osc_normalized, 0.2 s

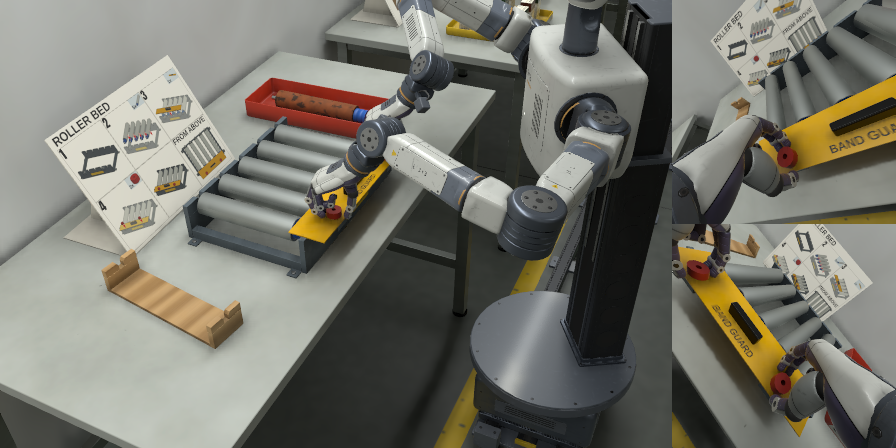R 469 11 108, 0 -1 -100, 99 -16 0, 36, tips 15 21 124, 24 72 125, 6 72 125, -10 41 63, -22 40 58. L 592 217 108, 0 0 -100, -94 34 0, 36, tips 15 -21 125, 24 -72 126, 6 -72 126, -10 -40 65, -21 -39 58. Base. Camera 626 1477 1032, -2 -80 -60, -100 7 -5

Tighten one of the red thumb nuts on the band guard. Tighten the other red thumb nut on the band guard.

[0.000, 0.002, 0.000, 0.001, 0.009, 0.601, 0.25, 0.000, 0.000, 0.000, 0.000, 0.000, 0.000, 0.000, 0.000, 0.000, 0.000, -0.006, 0.003, -0.003, 0.001, 0.009, 0.004, 0.002, 0.001, 0.000, -0.001, 0.598, 0.24, 0.000, 0.000, 0.000, 0.000, 0.000, 0.000, 0.000, 0.000, 0.000, 0.001, 0.000, 0.008, -0.003, 0.002, 0.008, 0.000, 0.000, 0.000]
